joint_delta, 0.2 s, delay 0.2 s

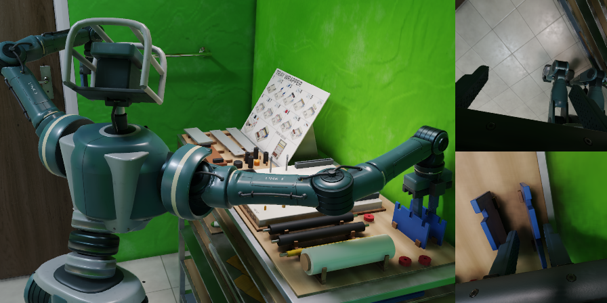R joints 133 80 -120 55 -93 96 -77, 382 -700 67, 11 -9 -99, 75 -64 14, 34. L joints 2 133 11 94 134 -97 11, 356 412 218, 0 0 -100, 0 -100 0, 110. Torso joints 245. Base. Camera -768 -771 640, 80 46 -37, 51 -86 3

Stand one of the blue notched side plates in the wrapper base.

R500500500500500500500466 B500500500
